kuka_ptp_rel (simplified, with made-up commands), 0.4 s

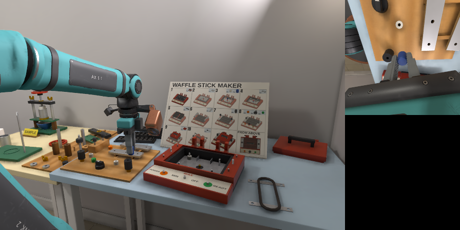R joints 11 -30 133 0 77 79, 343 -53 69, 0 1 -100, 100 0 0, 20. Camera -349 -310 368, 96 14 -24, 14 -99 -2

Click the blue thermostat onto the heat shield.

PTP_REL {A1 14.94, A2 3.79, A3 -3.44, A4 -0.30, A5 -0.48, A6 -23.12}
GRIP(1.1)
